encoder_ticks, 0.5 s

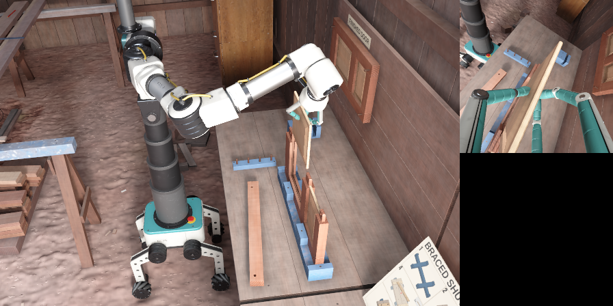R joints 90 69 -70 83 123 -98 20, 546 -387 1184, -1 60 -80, 100 3 1, 8, tips 0 -18 198, 5 5 196, -5 5 196. Torso joints 442. Base. Camera 254 -1545 1972, 3 79 -62, 100 -8 -5
3071,2837,1251,2997,3453,931,2279,8,0,-18,198,5,5,196,-5,5,196,442,0,0,2048

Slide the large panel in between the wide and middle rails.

3062,2842,1230,3025,3434,962,2285,22,0,16,184,1,-17,189,4,-18,187,444,0,0,2048
